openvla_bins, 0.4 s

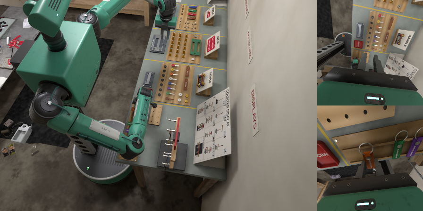R -151 24 1438, -33 44 83, -17 84 -51, 26. L 37 -397 1225, -1 52 85, 99 15 -8, 21. Base. Camera 1299, 1 -52 -85

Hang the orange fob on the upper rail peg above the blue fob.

147 152 84 120 171 102 0 128 128 128 128 128 128 48 128 128 128
